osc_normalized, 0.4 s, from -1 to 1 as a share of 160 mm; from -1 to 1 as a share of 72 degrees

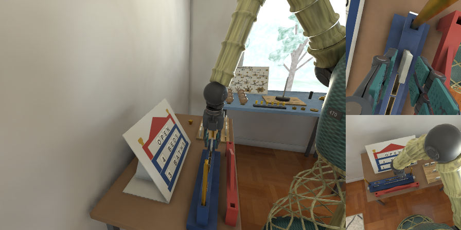R 591 -55 124, -3 -16 -99, -99 15 0, 30. Camera 670 581 515, 13 -91 -39, -99 -13 -2

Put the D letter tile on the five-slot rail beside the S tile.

[-0.068, 0.008, 0.274, 0.000, 0.000, 0.000, 0.46]
